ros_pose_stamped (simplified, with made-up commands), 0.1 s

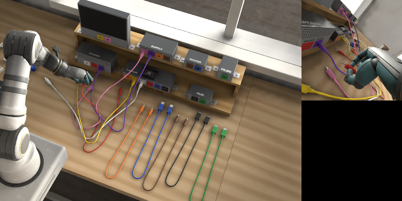R 482 -1 844, 14 -24 -96, 12 -96 26, 1, tips 14 29 90, 16 46 92, 5 38 52. Base. Camera -326 -553 2160, 53 19 -83, 39 -92 4
pose: {position: {x: 0.4818, y: -0.0014, z: 0.8438}, orientation: {x: 0.988, y: 0.070, z: 0.063, w: 0.126}}
gripper: {position: 0.0007}
thumb: {thumb_x: 0.0142, thumb_y: 0.0288, thumb_z: 0.0899}
index: {index_x: 0.0155, index_y: 0.0465, index_z: 0.0918}
middle: {middle_x: 0.0051, middle_y: 0.0379, middle_z: 0.0524}
base: {forward: 0.0000, left: 0.0000, turn_left: 0.000}

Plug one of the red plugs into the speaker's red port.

pose: {position: {x: 0.4831, y: 0.0108, z: 0.8348}, orientation: {x: 0.990, y: 0.030, z: 0.056, w: 0.129}}
gripper: {position: 0.0000}
thumb: {thumb_x: 0.0171, thumb_y: 0.0477, thumb_z: 0.0787}
index: {index_x: 0.0199, index_y: 0.0283, index_z: 0.0787}
middle: {middle_x: 0.0051, middle_y: 0.0374, middle_z: 0.0531}
base: {forward: 0.0001, left: 0.0001, turn_left: 0.000}
